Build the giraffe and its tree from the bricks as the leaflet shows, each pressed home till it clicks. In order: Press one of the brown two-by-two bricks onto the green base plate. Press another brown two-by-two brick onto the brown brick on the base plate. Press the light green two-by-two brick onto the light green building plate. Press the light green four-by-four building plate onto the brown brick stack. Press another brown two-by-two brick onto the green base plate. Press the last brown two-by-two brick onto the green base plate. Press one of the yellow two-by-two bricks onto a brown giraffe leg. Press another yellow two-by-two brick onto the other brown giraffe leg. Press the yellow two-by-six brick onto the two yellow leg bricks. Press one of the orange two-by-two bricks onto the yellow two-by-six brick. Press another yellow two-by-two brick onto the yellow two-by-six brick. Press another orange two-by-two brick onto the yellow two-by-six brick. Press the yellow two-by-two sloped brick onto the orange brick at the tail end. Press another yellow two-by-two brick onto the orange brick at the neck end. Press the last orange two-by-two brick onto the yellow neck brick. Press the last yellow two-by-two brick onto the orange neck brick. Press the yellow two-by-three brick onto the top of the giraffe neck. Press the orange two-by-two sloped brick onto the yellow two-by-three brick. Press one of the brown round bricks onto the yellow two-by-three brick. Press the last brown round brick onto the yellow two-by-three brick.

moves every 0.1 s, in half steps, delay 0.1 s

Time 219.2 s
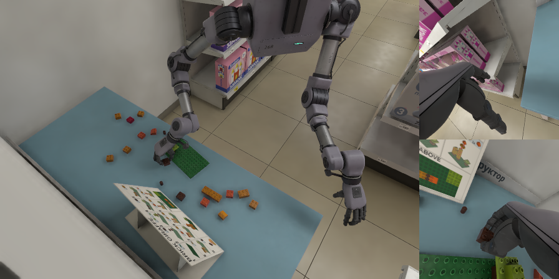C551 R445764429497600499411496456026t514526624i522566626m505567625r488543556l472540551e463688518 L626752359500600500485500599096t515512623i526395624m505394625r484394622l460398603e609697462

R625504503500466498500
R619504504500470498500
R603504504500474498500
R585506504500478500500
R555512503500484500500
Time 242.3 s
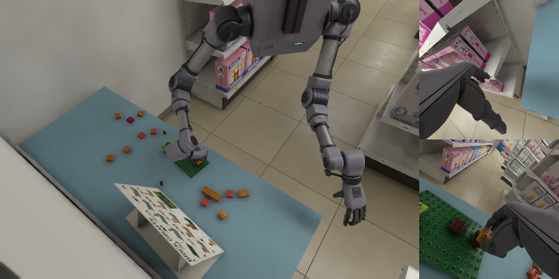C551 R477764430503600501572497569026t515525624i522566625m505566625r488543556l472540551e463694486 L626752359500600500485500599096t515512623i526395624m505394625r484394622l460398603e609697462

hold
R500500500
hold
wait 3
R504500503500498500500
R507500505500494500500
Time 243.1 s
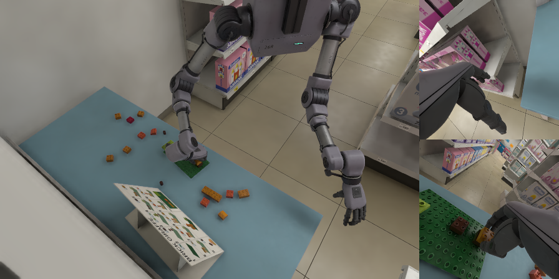C551 R478764430502600502572497569026t515526624i522566625m505566625r488543556l472540551e463694486 L626752359500600500485500599096t515512623i526395624m505394625r484394622l460398603e609697462

R505502505
R502504502
R500506500
R500506500
R500506500
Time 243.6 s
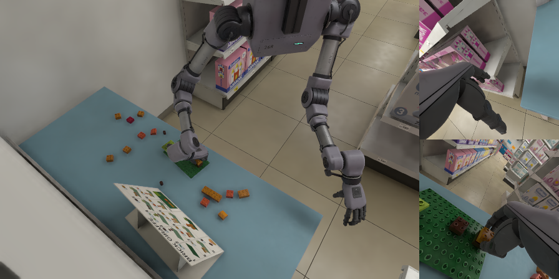C551 R478765430502600502571497571026t515526624i522566625m505566625r488543556l472540551e464695486 L626752359500600500485500599096t515512623i526395624m505394625r484394622l460398603e609697462

R500504500
R500506500
R500508502
R500510502t503529489i499485495m500486494
R502512502t504531489i499484495m500485494
R502512502t504532488i499483495
Rt504534486i499482494m500484493
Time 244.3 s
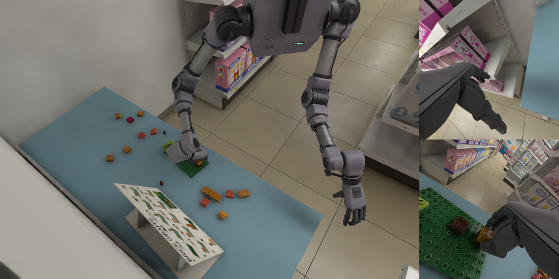C551 R478766430502600502571497571025t515526624i522566625m505566624r488543556l472540551e465695486 L625752359500600500485500599096t515512623i526395624m505394625r484394622l460398603e609697462

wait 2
R500504502t504534486m500483493
R500498502
R500494502
R500490500t504532488m500484494
Rt504531489i499484495m500485494
Rt504530489m500486494
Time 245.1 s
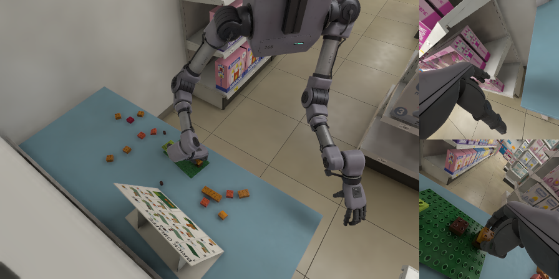C551 R478764430502600502571497571026t515526624i522566625m505566625r488543556l472540551e464694486 L626752359500600500485500599096t515512623i526395624m505394625r484394622l460398603e609698462

Rt504528490i499485495
Rt503527491i499486496m500487495
hold
Rm500488495
Rt503526491
Rt503527491
hold
Rt503530489i499484495m500486494
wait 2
R500502500
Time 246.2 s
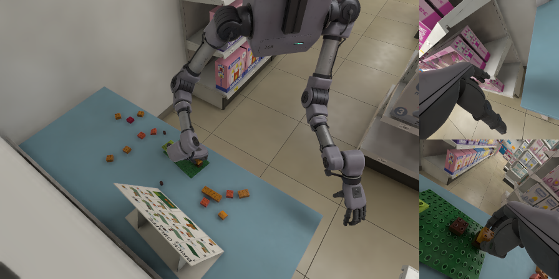C551 R478764430502600502571497571026t515526624i522566625m505566625r488543556l472540551e464694486 L626752359500600500485500599096t515512623i526395624m505394625r484394622l460398603e609697462

R500506500
R500508500
R500508500
R500506500
R500506500
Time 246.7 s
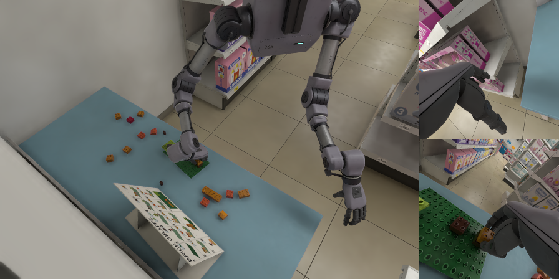C551 R478765430502600502571497571026t515526624i522567625m505566625r488543556l472540551e465695486 L626752359500600500485500599096t515512623i526395624m505394625r484394622l460398603e609697462

R500510500
R500512502
hold
Rt504532488i499483494m500484494
Rt504533487i499482494
hold
R500510502t505534486i499481494m500483493
R500502502
R500496500
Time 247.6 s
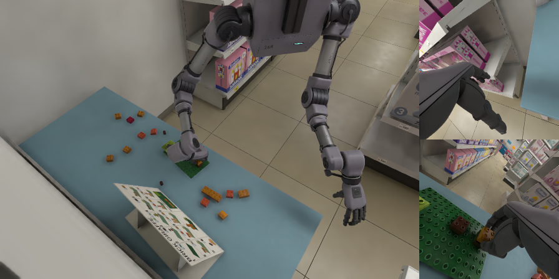C551 R478765430502600502571497571025t515526624i522567625m505566625r488543556l472540551e465695486 L626752359500600500485500599096t515512623i526395624m505394625r484394622l460398603e609697462

R500492500
R500488500t504533487i499482494m500484493
Rt504532488i499483494m500485494
Rt504531489i499483495
Rt504530489i499484495
